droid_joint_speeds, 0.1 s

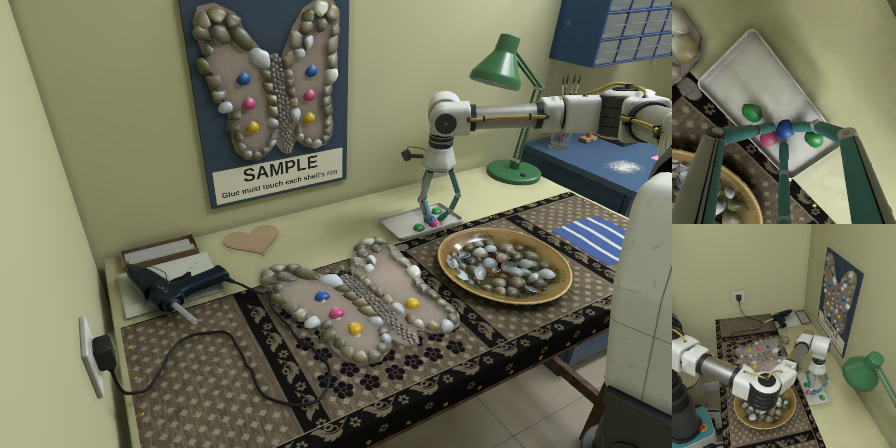R joints 81 57 -84 95 81 -84 122, 619 -373 16, -1 0 -100, 10 -100 0, 29, tips 0 -22 199, 18 11 199, -18 10 199. Torso joints 275. Base. Camera 2 546 645, 63 -58 -52, -68 -74 0

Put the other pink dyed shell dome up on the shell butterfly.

[0.01, 0.01, -0.01, 0.05, 0.06, -0.09, -0.20, 0.78, 0.000, -0.050, 0.000, 0.049, 0.023, 0.000, -0.051, 0.023, 0.000, 0.000, 0.000, 0.000, 0.00]
